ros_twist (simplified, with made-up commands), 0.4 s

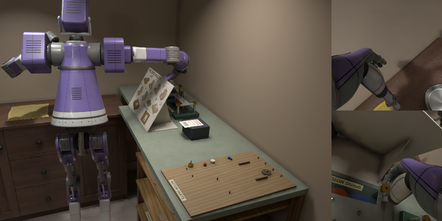R 278 -535 108, -1 -1 -100, 3 100 -1, 19, tips 15 31 124, 24 65 125, 6 65 125, -10 41 60. L 496 175 245, 0 0 -100, -100 0 0, 96, tips 15 12 123, 21 -106 124, 4 -106 125, -13 -107 122. Base. Camera -1440 -176 725, 90 -19 -39, -19 -98 4

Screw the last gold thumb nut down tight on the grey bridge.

right_twist: {linear: {x: -0.002, y: 0.002, z: 0.000}, angular: {x: 0.01, y: -0.01, z: -1.85}}
right_gripper: {position: 0.004}
right_thumb: {thumb_x: -0.001, thumb_y: 0.002, thumb_z: 0.000}
right_index: {index_x: 0.000, index_y: 0.000, index_z: 0.000}
right_middle: {middle_x: 0.000, middle_y: 0.001, middle_z: 0.000}
right_ring: {ring_x: 0.000, ring_y: 0.002, ring_z: -0.006}
left_twist: {linear: {x: 0.000, y: 0.000, z: 0.000}, angular: {x: 0.00, y: 0.00, z: 0.00}}
left_gripper: {position: 0.096}
left_thumb: {thumb_x: 0.000, thumb_y: 0.000, thumb_z: 0.000}
left_index: {index_x: 0.000, index_y: 0.000, index_z: 0.000}
left_middle: {middle_x: 0.000, middle_y: 0.000, middle_z: 0.000}
left_ring: {ring_x: 0.000, ring_y: 0.000, ring_z: 0.000}
cmd_vel: {linear: {x: 0.000, y: 0.000}, angular: {z: 0.000}}
